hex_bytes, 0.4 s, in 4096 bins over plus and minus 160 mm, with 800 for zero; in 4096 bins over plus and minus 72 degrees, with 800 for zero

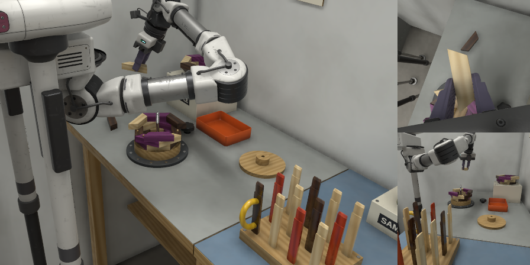R -167 474 1324, -39 91 13, 34 1 94, 25. Base. Camera 1587, 2 47 88, 100 -5 0

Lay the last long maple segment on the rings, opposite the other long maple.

68561F6E68C27FC647FF5800800800
